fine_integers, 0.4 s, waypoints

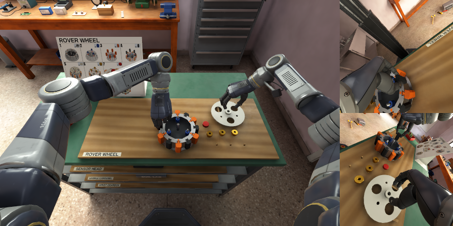R 584 -285 83, 0 1 -100, 0 100 1, 38, tips 15 20 125, 24 73 125, 6 73 125, -10 40 66, -21 39 59. L 470 46 111, 4 -2 -100, 100 -1 4, 9, tips 15 -29 124, 15 -62 125, 7 -45 62, -10 -43 56, -22 -41 51. Base. Head 0 52. Camera 110 -1 637, 61 0 -79, 0 -100 0
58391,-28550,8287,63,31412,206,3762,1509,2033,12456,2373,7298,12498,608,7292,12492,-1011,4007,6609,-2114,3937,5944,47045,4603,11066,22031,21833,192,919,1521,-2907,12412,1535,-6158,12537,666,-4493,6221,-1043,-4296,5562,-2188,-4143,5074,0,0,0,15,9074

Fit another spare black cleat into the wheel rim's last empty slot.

58384,-28527,8308,62,31411,182,3759,1482,2000,12472,2378,7304,12496,608,7299,12488,-1024,4069,6526,-2142,3938,5877,47299,4597,10106,22209,22023,-186,0,1707,-4954,11711,1877,-4298,11834,663,-4500,6221,-1021,-4244,5570,-2136,-4113,5126,5,2,2,28,9068
